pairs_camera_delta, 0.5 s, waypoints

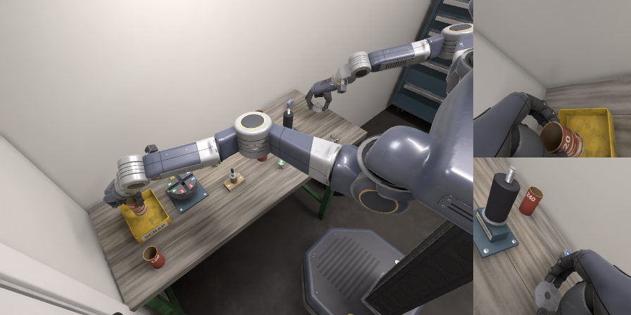R 341 -214 1103, 10 64 76, -88 -30 36, 35, tips 15 21 124, 24 71 126, 6 71 125, -10 43 56, -22 42 51. L -322 135 809, 10 64 76, 94 19 -28, 35, tips 15 -20 125, 24 -71 126, 6 -70 125, -10 -43 56, -22 -42 51. Base. Camera 800, -9 -64 -76

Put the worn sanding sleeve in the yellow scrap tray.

R: position x=+0 y=+0 z=+0 rotation rx=+0.0 ry=+0.0 rz=+0.0 grip=-15 thumb thumb_x=+1 thumb_y=+14 thumb_z=-3 index index_x=-1 index_y=-9 index_z=-2 middle middle_x=+0 middle_y=-6 middle_z=-2 ring ring_x=+0 ring_y=+0 ring_z=+0 little little_x=+1 little_y=-1 little_z=+1 | L: position x=+6 y=+13 z=+21 grip=-15 thumb thumb_x=+1 thumb_y=-7 thumb_z=-1 index index_x=+0 index_y=+5 index_z=-1 middle middle_x=+0 middle_y=+2 middle_z=-1 ring ring_x=+0 ring_y=+0 ring_z=+0 little little_x=+1 little_y=+1 little_z=+0 | base forward=+0 left=+0 turn_left=+0.0
